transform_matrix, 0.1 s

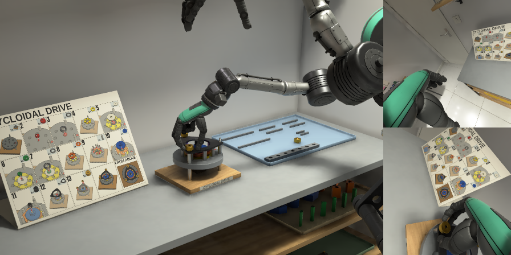R 584 -253 932, 0 -1 -100, 100 -6 1, 28, tips 14 25 124, 24 68 125, 6 68 125, -10 42 59, -22 41 53. L 540 188 1366, 0 0 -100, -100 0 0, 96, tips 15 12 123, 21 -106 124, 4 -106 125, -13 -107 122, -28 -104 102. Base. Camera 624 1385 1572, -3 -94 -34, -100 3 0
right matrix: 0.064 0.998 0.004 0.584 0.998 -0.064 -0.013 -0.253 -0.012 0.005 -1.000 0.932; gripper: 0.028; thumb: 0.014 0.025 0.124; index: 0.024 0.068 0.125; middle: 0.006 0.068 0.125; ring: -0.010 0.042 0.059; little: -0.022 0.041 0.053
left matrix: 0.000 -1.000 -0.001 0.540 -1.000 0.000 0.005 0.188 -0.005 0.001 -1.000 1.366; gripper: 0.096; thumb: 0.015 0.012 0.123; index: 0.021 -0.106 0.124; middle: 0.004 -0.106 0.125; ring: -0.013 -0.107 0.122; little: -0.028 -0.104 0.102
base: 0.000 0.000 0.000

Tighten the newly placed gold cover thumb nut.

right matrix: -0.404 0.915 0.007 0.585 0.915 0.404 -0.001 -0.254 -0.004 0.006 -1.000 0.932; gripper: 0.029; thumb: 0.015 0.025 0.125; index: 0.024 0.069 0.126; ring: -0.010 0.041 0.064; little: -0.021 0.040 0.058
